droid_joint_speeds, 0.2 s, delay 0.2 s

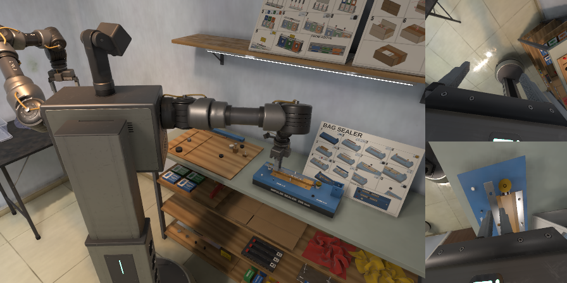R joints 78 110 -97 107 -71 -1 36, 192 -664 106, 0 1 -100, 78 -62 0, 15. L joints 136 37 -135 93 -75 34 136, 534 381 358, 0 0 -100, 0 -100 0, 110. Torso joints 805. Base. Camera -819 -331 864, 86 -2 -52, -3 -100 -1

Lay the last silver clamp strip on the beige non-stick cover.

[-0.02, 0.02, -0.09, -0.09, 0.10, 0.02, -0.11, 0.91, 0.00, 0.01, 0.00, 0.00, 0.00, 0.00, 0.00, 0.00, 0.000, 0.000, 0.000, 0.00]
